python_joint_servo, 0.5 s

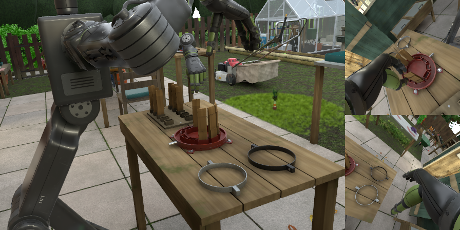R joints 114 84 -79 127 -92 89 -137, 378 -332 1186, 0 0 -100, 100 0 0, 96, tips 15 -12 123, 21 106 124, 4 106 125, -13 107 122, -28 104 102. L joints 67 38 -65 79 106 -80 -69, 497 140 961, 1 -4 -100, 22 97 -4, 17, tips 15 -31 124, 24 -63 126, 7 -63 125, -10 -40 66, -21 -39 59. Torso joints 466. Base. Camera -54 -1004 1286, 34 88 -32, 92 -38 -8
right.servo_j([1.986, 1.463, -1.374, 2.223, -1.611, 1.560, -2.384])
right.gripper.move(0.096)
right.move_thumb(0.015, -0.012, 0.123)
right.move_index(0.021, 0.106, 0.124)
right.move_middle(0.004, 0.106, 0.125)
right.move_ring(-0.013, 0.107, 0.122)
right.move_little(-0.028, 0.104, 0.102)
left.servo_j([1.163, 0.670, -1.130, 1.377, 1.855, -1.396, -1.210])
left.gripper.move(0.017)
left.move_thumb(0.015, -0.031, 0.124)
left.move_index(0.024, -0.063, 0.126)
left.move_middle(0.007, -0.063, 0.125)
left.move_ring(-0.010, -0.040, 0.066)
left.move_little(-0.021, -0.039, 0.059)
torso.move(0.466)
base.move(0.000, 0.000, 0.000)

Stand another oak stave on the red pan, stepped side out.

right.servo_j([1.986, 1.463, -1.374, 2.222, -1.611, 1.560, -2.385])
left.servo_j([1.175, 0.832, -1.086, 1.226, 1.930, -1.505, -1.376])
left.move_index(0.024, -0.063, 0.125)
left.move_ring(-0.010, -0.040, 0.065)
left.move_little(-0.021, -0.039, 0.060)
